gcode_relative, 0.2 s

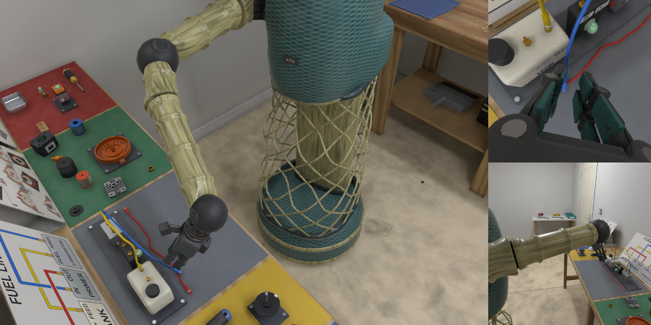R 917 64 78, 23 -46 -86, -94 -34 -7, 22. Camera 1274 617 1039, -55 -44 -71, -56 82 -8

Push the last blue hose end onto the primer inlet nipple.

G91 G1 X1.3 Y0.2 Z-0.9
